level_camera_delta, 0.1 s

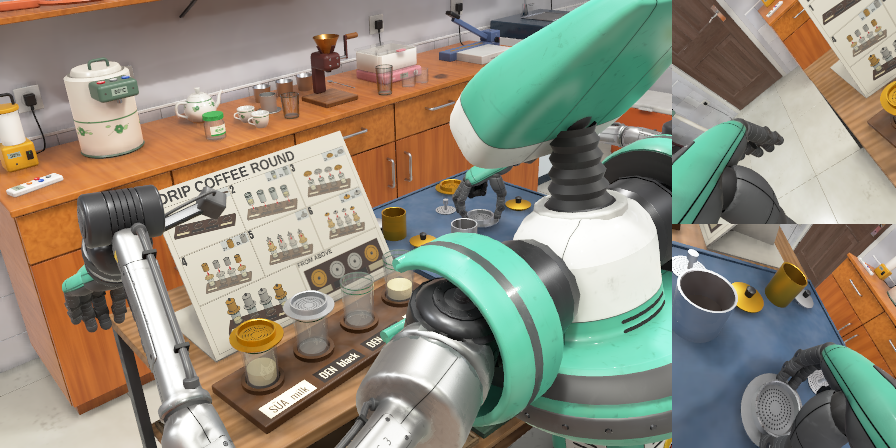R 276 655 1369, 0 100 1, -99 -1 15, 55, tips 14 12 125, 24 82 125, 6 82 125, -10 40 62, -21 40 56. L -269 442 653, 0 100 0, 63 0 -78, 96, tips 15 12 123, 21 -106 124, 4 -106 125, -13 -107 122, -28 -104 102. Base. Camera 685, -3 43 90, 100 7 0

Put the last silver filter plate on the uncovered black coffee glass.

R501501500500500499485t502526496i499489499m500488498r500500497l500500498 L500500500
